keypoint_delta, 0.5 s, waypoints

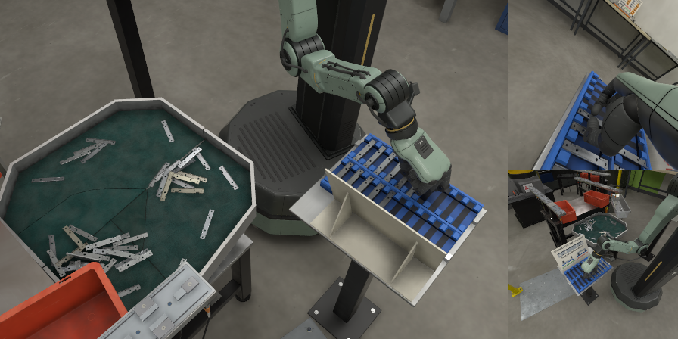R 370 923 612, 5 100 0, 70 -4 -71, 0, tips 22 42 129, 24 68 131, 8 54 76, -13 51 67. Base. Camera 1010, -1 81 58, 100 1 0

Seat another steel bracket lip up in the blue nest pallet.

R500501500496501504503501497t500496500i500503500m500499501r500500500 B500500500
